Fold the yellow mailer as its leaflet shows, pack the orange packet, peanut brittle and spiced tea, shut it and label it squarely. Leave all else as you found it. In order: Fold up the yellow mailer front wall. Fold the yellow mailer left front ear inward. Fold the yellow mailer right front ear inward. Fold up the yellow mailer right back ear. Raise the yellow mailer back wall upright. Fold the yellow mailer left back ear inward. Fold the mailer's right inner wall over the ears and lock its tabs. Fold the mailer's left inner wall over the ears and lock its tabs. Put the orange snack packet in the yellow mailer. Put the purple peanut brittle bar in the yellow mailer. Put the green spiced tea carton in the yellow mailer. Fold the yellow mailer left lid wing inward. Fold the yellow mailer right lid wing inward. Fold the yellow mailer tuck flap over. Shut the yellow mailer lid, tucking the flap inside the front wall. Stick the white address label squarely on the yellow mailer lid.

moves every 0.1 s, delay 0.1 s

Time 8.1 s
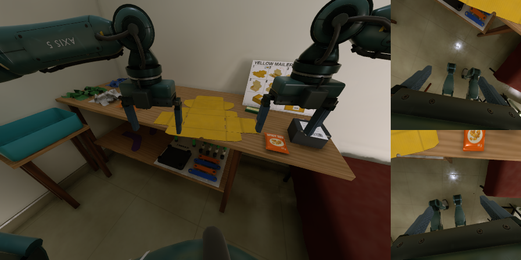C537 R555550318500600500599500488110e613507269 L475552322500600500599500488110e404510300

hold
R500497500 L500497500
R500490500e500491500 L500490500e500491500
R500482500e500482500 L500482500e500482500
R500477500e500477500 L500477500e500477500
R500477500e500477500 L500477500e500478500
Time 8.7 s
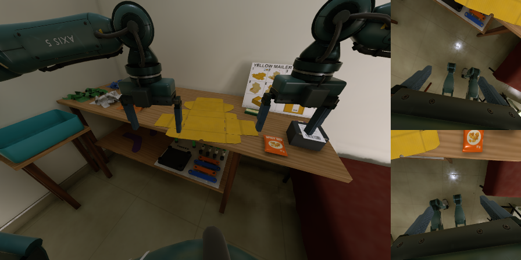C537 R555549318500600500599500488110e613508269 L475551322500600500599500488110e404511300

R500480500e500479500 L500480500e500479500
R500487500e501484500 L500487500e499484500
R500495500
hold
hold
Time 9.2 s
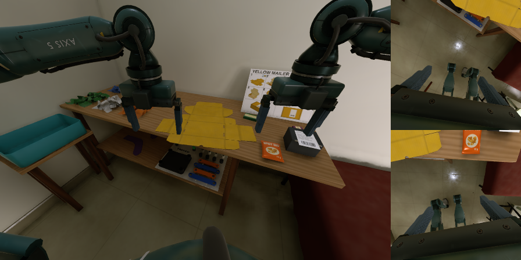C537 R555550318500600500599500488110e613507269 L475552322500600500599500488110e404510300

hold
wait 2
L502500499499500499500
L505501496498499497500
L510502492495498494500
L514502488493496491500
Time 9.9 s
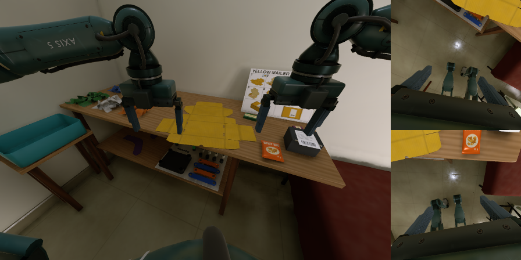C537 R555550318500600500599500488110e613507269 L476552322502600499599498488110e403511300

L518502484491495489500
L522501480488494487500
L526497477485492485500e496508501
L528493475482490484500e496509501
L530488473479489482500e495512501
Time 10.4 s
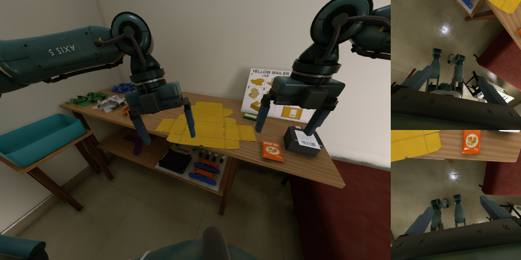C537 R555550318500600500599500488110e613507269 L488552311527594478596473504110e401516301

L532482472475487481500
L532474473472485481500
L530466476468483481500
L528458482464482482500
L524452489459481483500
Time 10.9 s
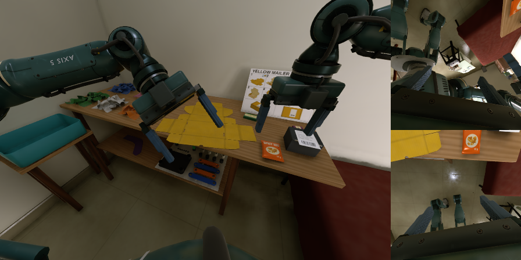C537 R555550318500600500599500488110e613507269 L503541298561564453579456543110e399523302

L520448498456480484500
L514447509452480486500
L508448521448481487500
L502452533445482488500e491519494
L496460544442484490500
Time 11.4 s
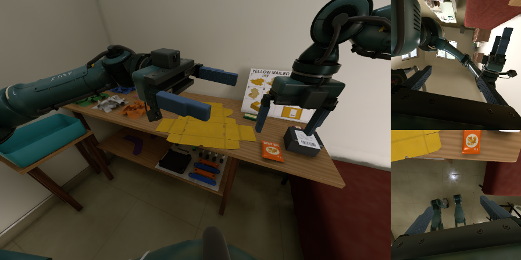C537 R555550318500600500599500488110e613507269 L512513299589500454546499589110e394534301

L491472552439486492500
L491487557438487494500
L501506551442488499500
L516522539449490505500
L525534528455492509500
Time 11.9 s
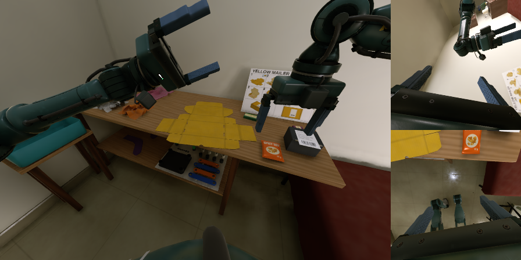C537 R555550318500600500599500488110e613507269 L510502326593465504529582550110e391543298

L525542519459491511500
Re500499500 L521550513460490514500e513494511
Re500499500 L516556507462490516500e513493510
L510559501464489517500e513491509
L504561494466488518500
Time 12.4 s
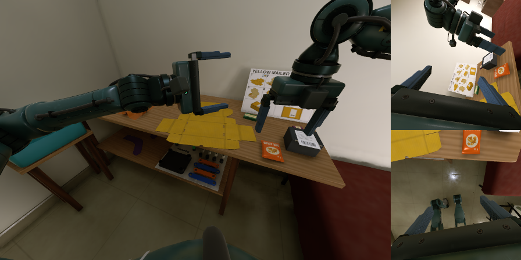C537 R555550318500600500599500488110e613507269 L522526335594503535505597478110e397540303

L497560489469487520500
L491558485472487521500
L485555482474487521500
L480550480477487521500
L476544478481487522500
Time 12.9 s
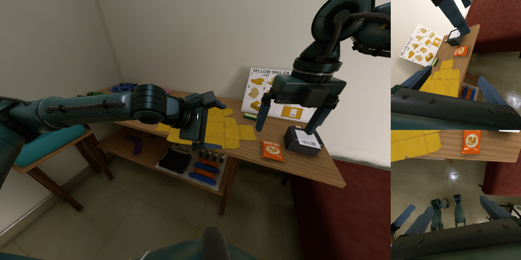C537 R555549318500600500599500488110e613507269 L519560328570561537485564425110e405535308

L473538478484488522500
L471532480487488521500
L470526481489489520500
L471521482491491518500
L473516484493492516500
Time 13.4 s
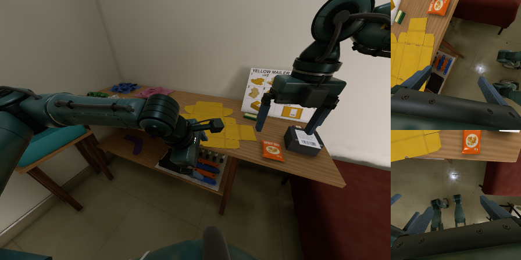C537 R555549318500600500599500488110e613507269 L503578317533590529484536408110e411530310

L475512487495493515500
L479508489497494513500
L483506491497495511500
L487503493498496508500
L490502496499498505500
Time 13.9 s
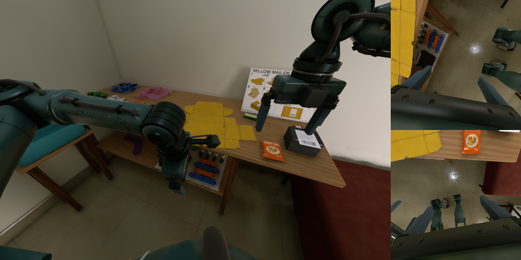C537 R555549318500600500599500488110e613507269 L492583311509596525487526404110e413528311

L494501498499499503500
hold
hold
hold
hold
R497501500500500502500
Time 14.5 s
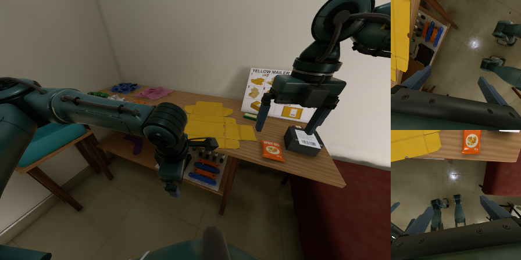C537 R555549318500600500599500488110e613507269 L490583310503597524488524404110e414527311

R492501500499500504500
R488502500498500507500e500499502
R483502499498499510500e500499501 Le501503502
R478502499498500513500e501502501
R473501500497500515500e500505503
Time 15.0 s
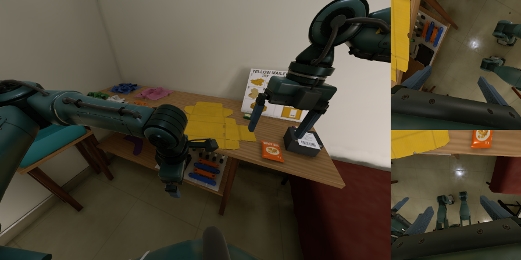C537 R549551318488599498599512488110e613508270 L490584310503597524488524404110e414528311

R469498500496501518500e499503503
R464495501496502521500e500504503 L500500500
R462491502496504523500e500505504
R460487504495505525500e500506504
R459482507494507527500e500506504
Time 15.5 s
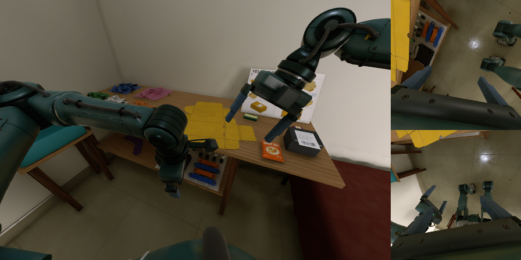C537 R530549318452588493587546482110e613510272 L490584310503597524488524404110e414529311

R460477512494510529500e500507504
R463472518493513530500e501508504
R468468524492515531500e501509504
R473465531491518531500e500509505
R482464540489522530500e500509505
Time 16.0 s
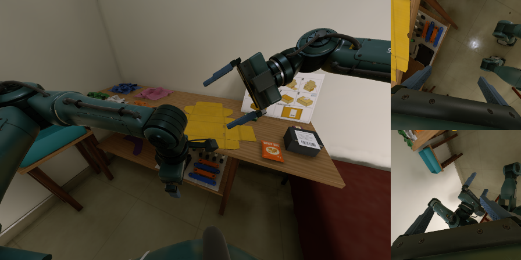C537 R511534328413549500545579459110e612513274 L490584310503597524488524404110e414529311

R491466548488525530500e500509505
R502471555487528529500e501511504
R514479561484531527500e501512504
R525489565482533524500e501512504
R533502565479534521500e499509505
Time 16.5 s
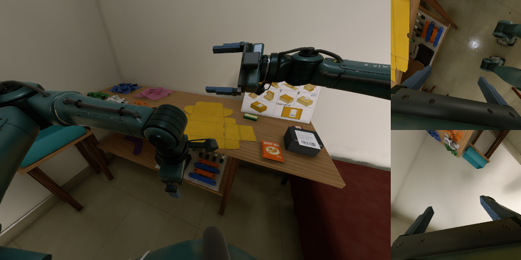C537 R513519360411503546468567434110e612520277 L490584310503597524488524404110e414529311

R532512559477532519500
R521516547475530517500
R508517536474527517500e485499514
R501517526475525516500e481497516
R500522519476525516500e480497516
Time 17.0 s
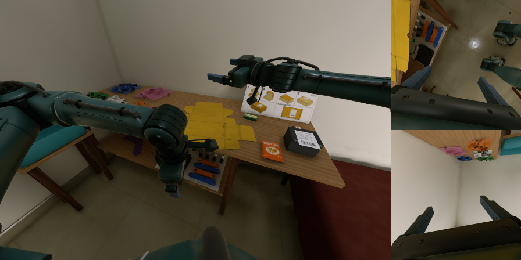C537 R522526382443508581422524442110e608521282 L490584310503597524488524404110e414529312

R501522513478526515500
R502525507478526514500
R504528501479526512500
R506531496479526512500
R512536494476529518500
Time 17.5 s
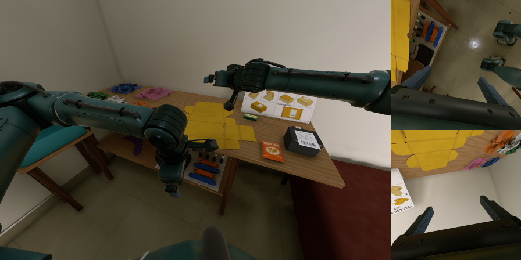C537 R524540386480534592403484485110e597519290 L490585310503597524488524404110e414529311

R519543495471531526500
R521546494468531531500
R517545491468529531500
R510542486469526529500
R504538482471523527500e498523505
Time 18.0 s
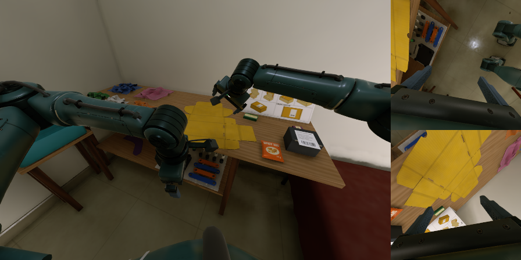C537 R532565381496579562437450559110e591528296 L490584310503597524488524404110e414529311

R501533479472521525500e499523504
R498527479473519522500e498521503
R496521479475517519500
R494517480477515517500
R494512482479512515500
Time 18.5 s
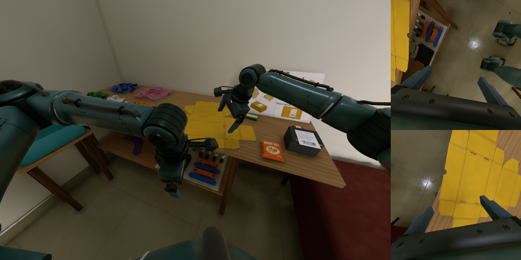C537 R531578370478594526479469593110e590537297 L490584310503597524488524404110e414529311

R495509484482510513500
R495506487485508511500
R496504490487506508500
R497503492490504506500
R497502494494503504500
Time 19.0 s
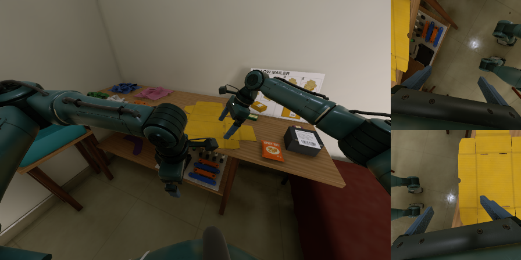C537 R528582363460592502499497600110e590543297 L490584310503597524488524404110e414529311

R499501497497502502500
hold
hold
hold
B504502499
B512506495
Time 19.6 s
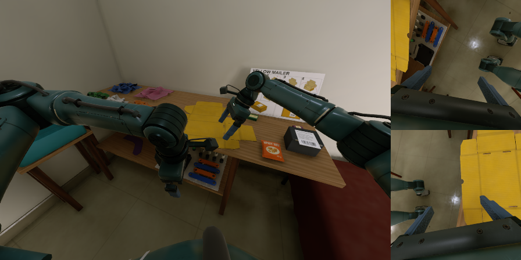C537 R528582362458591501501500600110e590544297 L490584310503597524488524404110e414529311

B523512491
L500501501500500500500 B534518487
B543523484
B549526481
L500500501 B554528480
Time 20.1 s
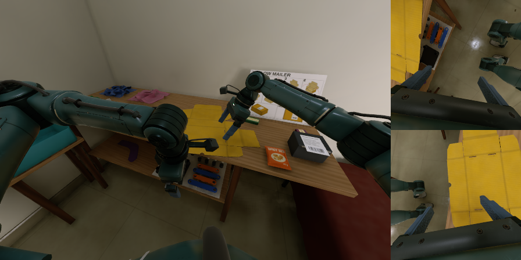C537 R528582362458591501501500600110e590544295 L490584310503597524488524404110e414529308

B557529479
B558529478
B556528478
B551526480
B544524483
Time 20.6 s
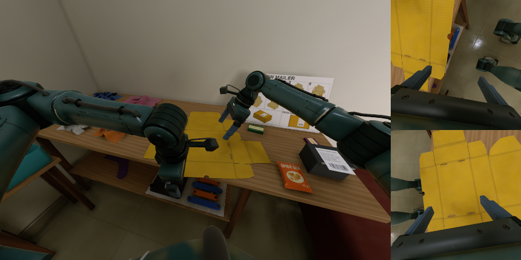C537 R528582362458591500501500600110e590544297 L490584310503597524488524404110e414529311

B536520486
B527514490
B517508494
hold
hold
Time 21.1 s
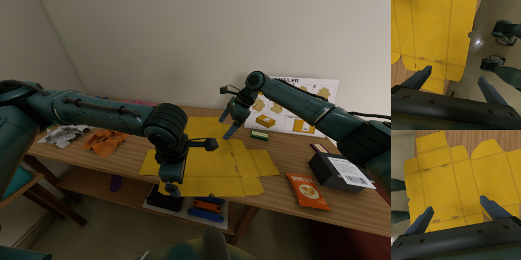C537 R528582362458591500501500600110e590544297 L490584310503597524488524404110e414529311

R500503499500500500490 L500500499500500500460 B500500500
R499525502 L500505500500500500460
R497549504 L501510501500500500460
R496556502 L501512499500500500460
R496550502 L501512498
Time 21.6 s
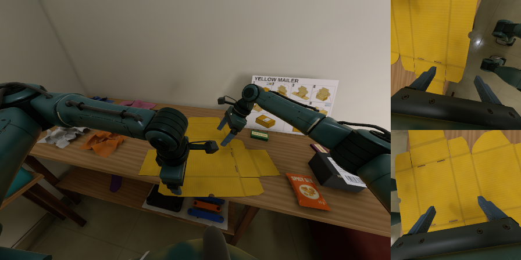C537 R527596362458591500501500600100e589549297 L490586310503597524488524404086e414530312

R496539502e495516498 L500512499
R496529501e496511498 L501511500
R498519500e497508499 L501511499
R499512500e498506499 L501512499
R501509500e499505499 L501512499
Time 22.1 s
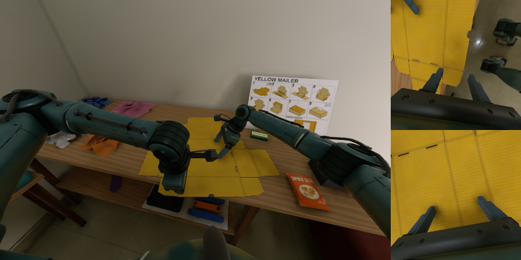C537 R525612363458591500501500600100e586558297 L491593310503597524488524404059e415534313

R500513500e500504498 L501512500
R496513498501503500500 L501512501
R490513495501506500500 L501512501
R485513493501508500500 L500512500
R483513492501509499500 L500511500500501500500
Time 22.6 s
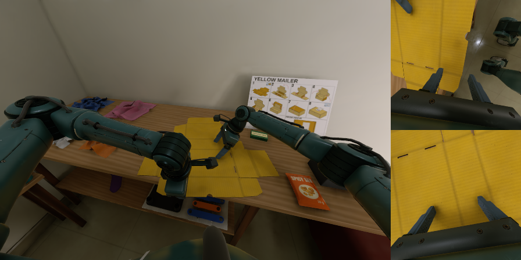C537 R524612363457590502506501600100e586558297 L491599309503597524488524404059e416537314

R483513492501509500500 L501511500
R483513493501508500500 L501511501
R488513495501506500500 L500507501
L500503501
hold
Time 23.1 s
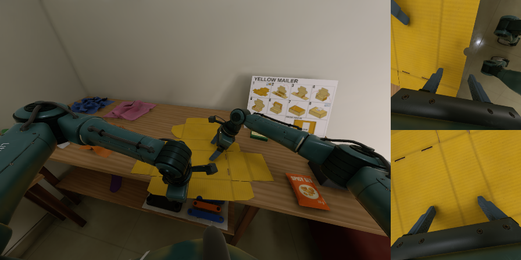C537 R519612360458591507517501599100e587559296 L491604309503597524488524404059e417540314

hold
hold
hold
L500500502
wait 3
R496515498 L501508502504498500500
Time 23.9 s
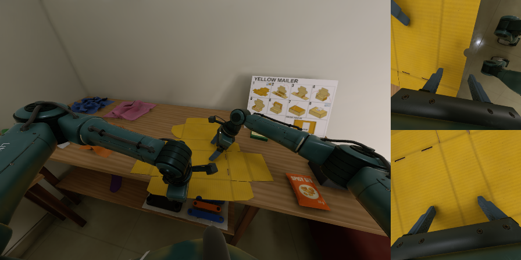C537 R519612360458590507517501599100e587559296 L491604309503597524488524404059e417540314

R496517498 L503516503508497499500
R496518498 L504519504509497499500
L504517505510497499500
L503512510512497499500
L502505514514499499500e511501503
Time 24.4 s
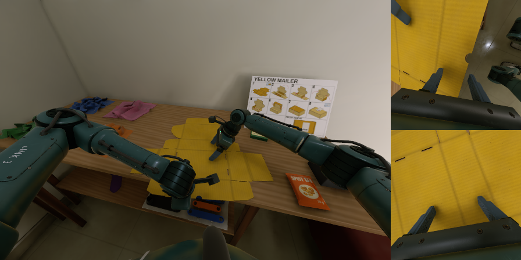C537 R518612360458590507517501599100e587559296 L493612311503592539493539408059e421545316

L500495512509500499500
L500485508
L500478509
L501476513500500500497
L502475519
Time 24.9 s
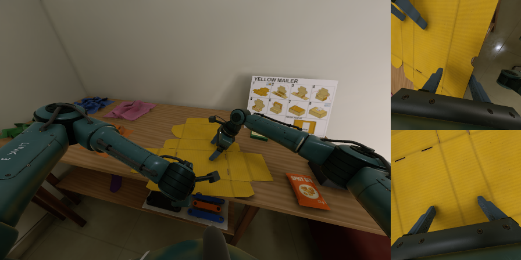C537 R519612361458590507517501598100e587559297 L493606316504588548493548413061e423542316

L502476525500499500484
L502483529496499500500
L501490530490499500500
L501497531485499501500
L501502532482500501500
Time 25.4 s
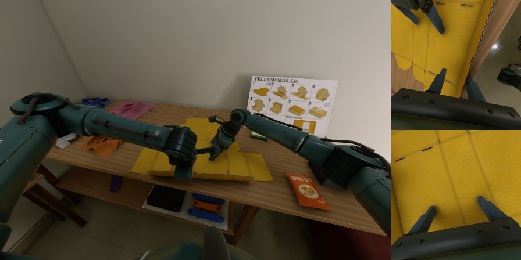C537 R518612361458590507518501598100e587559297 L495596329502593536493536407045e418536315

L501509532483500501500
L500515530485500500500
L500520525490500500500
L500523520494500500500
L500522514496500501500
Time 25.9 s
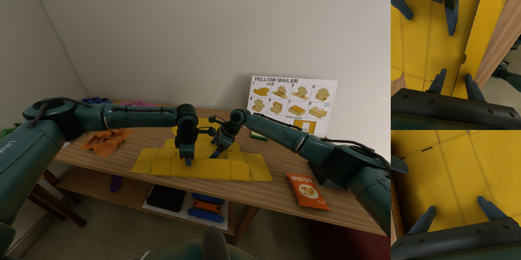C537 R518612361458590507518501598100e587559297 L495602341501599514493514401044e421539316

L500522511e507506502
L499520509e504506501
L499516505e500505500
L497500496501499500500
L495483484499499500500
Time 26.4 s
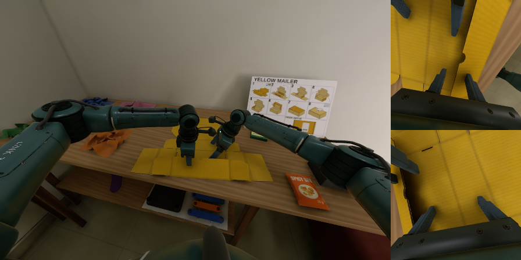C536 R518612361457590507518501598099e587559297 L496604343501600510493510401044e423541317

R497518498 L490469473497500500500
L483464468495500498462
L472471470496501494500
L461480476499502488500e439497469
L452489483503503482500e424505451
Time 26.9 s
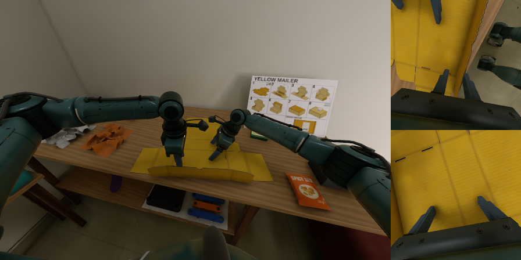C537 R518612360457590507518501598099e587559296 L483589327509599505492506400024e404536308

L447495488506504479500
L447501491507504478500
L451505491507503478500
L461513490506502481500
L473522489505502485500
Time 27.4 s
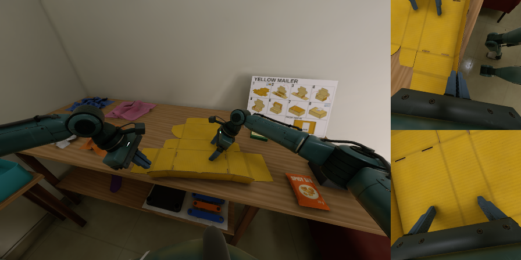C537 R519612361458590507518501598099e588559296 L459589322544588515492520402003e374541276

L483529489504502488500
L487531489504501490500
L492521493502501494500
L497509498
hold
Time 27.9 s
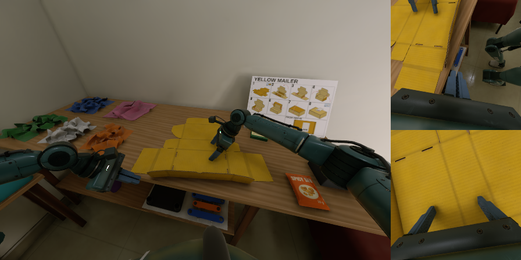C537 R518612361458590507518501598099e588559296 L451601316560578519493528404003e367542254

hold
L499501501500500500500
hold
L506505503501500500500
L520516506506500502500
L528521511509500503505
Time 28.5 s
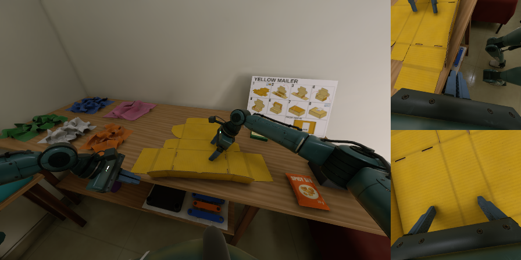C537 R518612361458590507518501598099e588559296 L452601316560578519493529405003e367542254

L522514519507500502500
L511506522503499503509
L505501519501498504500
L504499513501498505513
L505498510501497507500
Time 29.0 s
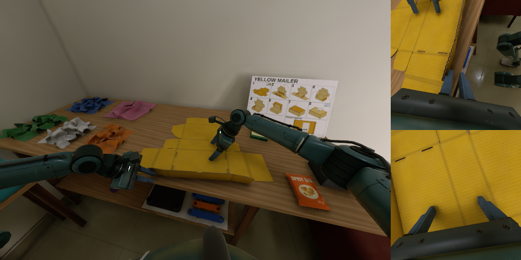C537 R518612360458590507518501598099e588559296 L462607324555579527492538408015e371546268

L508498508500496509517e511499524
L511498507500496511500
L513498506499495513518
L517498504498494515500
L522496504497494517512
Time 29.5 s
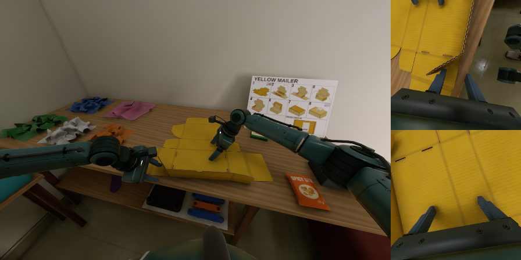C537 R518612361458590507518501598099e588559296 L466605328538587531492537407049e377546281

L528494503497494518500
L529493503497494517489
L525495501494496514500
L520496501492498509477
L516497501491499505500
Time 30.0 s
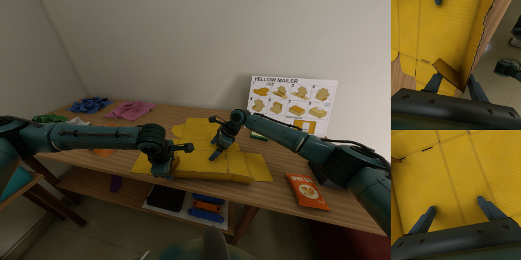C537 R518612360457590507518501598099e587559296 L480602328506596528492528404051e401545306

L512498500491500502490
L510498499492500500490
L508498499493500500483
L505500499495500500500
L503501500496500500491
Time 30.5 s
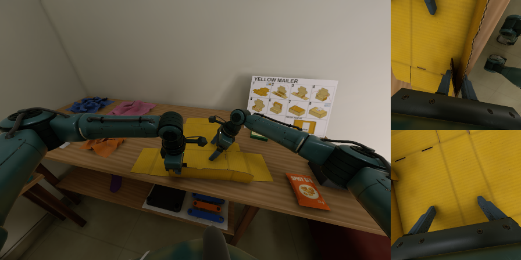C537 R518612361458590507518501598099e588559296 L486600327501599513492514401019e410544312

L503501500496500500500
L503501501496500500497
hold
L502500501499501499530
L502498502
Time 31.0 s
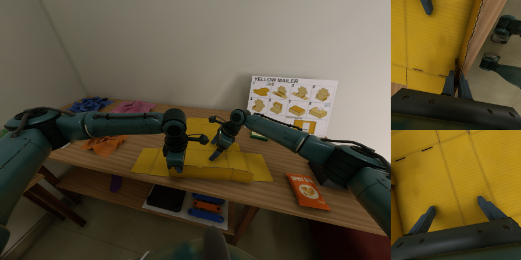C537 R519612360458590507518501598099e588559296 L487600327500600507492507401010e412544312

L501493504
L500484505498500500500
L501477509496500498500
L505474518494500494500
R497514498 L509480528494500488540e497497499
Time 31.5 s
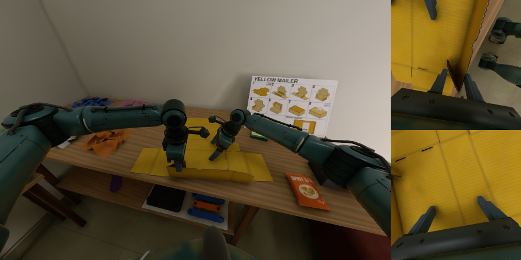C537 R518612361457590507518501598099e587559296 L488593329502600504492505400040e412541312

R499506498 L514496536496500481540e494509497
R502493496501500498500 L513517536498500477540e489522494
R507476491500499497500 L507537524499500479540
R515460485500497494460 L503546511499500483539
R522456476500495490460 L503543504500500490500
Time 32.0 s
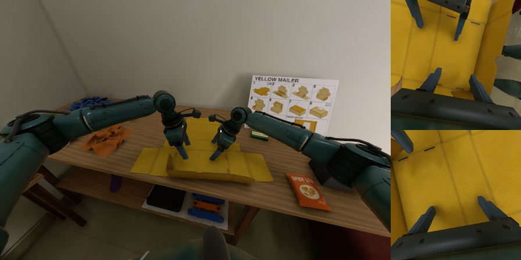C537 R521605357461592506516500599100e592554295 L494598344536593497492500400075e407552308

R527461468500495489460e526473489 L504533501500500496500
R530468463501495492460e534477481 L503523500
R532477459503495497460 L501516499
R532487455506496503460 L500513499
R533495452509497509460 L500514499500500500500
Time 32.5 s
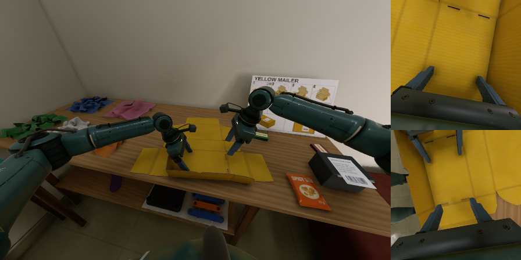C537 R534588341472596507508496600060e606545287 L495610345542591497492500400100e407558307

R533502451510497512460
R531507453510497513465
R527515459509498513500
R522525467509498512500
R517534475508498510500
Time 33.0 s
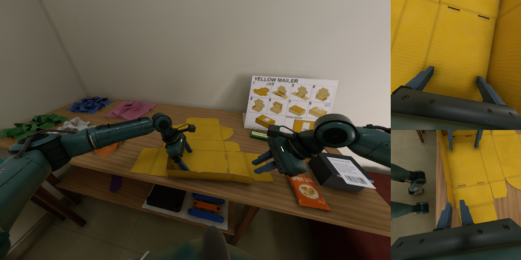C537 R550590317453585522507478597015e630548252 L495610346543590497492500400100e407558307

R512533483505499508500
R506519493502499504500
R502506499
hold
hold
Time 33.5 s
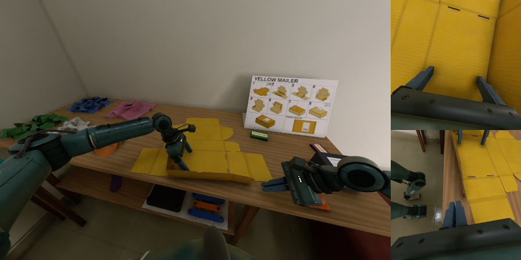C537 R556602309443577528507471595004e634548235 L495610345543590497492500400100e407558307

hold
hold
R500502502
R500502503
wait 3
R485513504504501498500 L500516499
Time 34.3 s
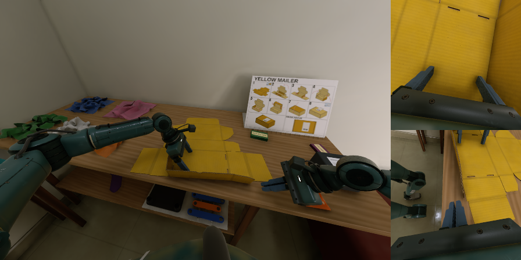C537 R556602309443577528507471595004e634548235 L495610345543590497492500400100e407558307

R472522507507501497504 L500518499
R475518514506501497500e493513527
R488510521503501497510
R495503521501502496500
R497500515500502495514
